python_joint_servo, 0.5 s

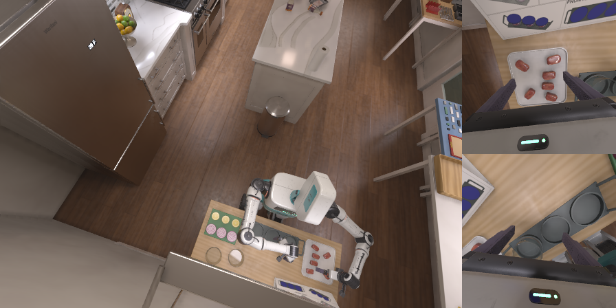R joints 97 4 -99 99 -85 80 -38, 355 57 196, 0 1 -100, -74 -67 0, 128. L joints 42 67 -31 107 78 -107 31, 410 398 213, 0 0 -100, 3 -100 0, 128. Torso joints 376. Base. Camera 397 -417 1704, -38 -4 -92, -28 96 8
right.servo_j([1.685, 0.062, -1.732, 1.730, -1.480, 1.395, -0.656])
right.gripper.move(0.128)
left.servo_j([0.739, 1.176, -0.549, 1.876, 1.358, -1.868, 0.539])
left.gripper.move(0.128)
torso.move(0.376)
base.move(0.000, 0.000, 0.000)

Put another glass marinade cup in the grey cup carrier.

right.servo_j([1.707, 0.383, -1.779, 1.794, -1.478, 1.392, -0.916])
left.servo_j([0.742, 1.174, -0.549, 1.876, 1.357, -1.871, 0.540])
